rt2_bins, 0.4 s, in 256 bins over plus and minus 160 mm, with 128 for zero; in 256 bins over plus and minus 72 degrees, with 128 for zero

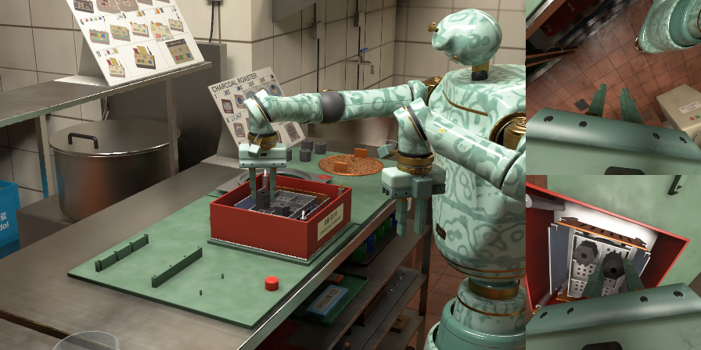R 598 -38 984, 0 -1 -100, 99 -13 0, 34. L 368 344 1038, 0 0 -100, -99 -13 0, 25. Base. Camera 818 1520 1567, -13 -94 -32, -99 14 -1

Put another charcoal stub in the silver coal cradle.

0 128 128 114 128 128 127 189 128 128 128 128 128 128 196 128 128 128
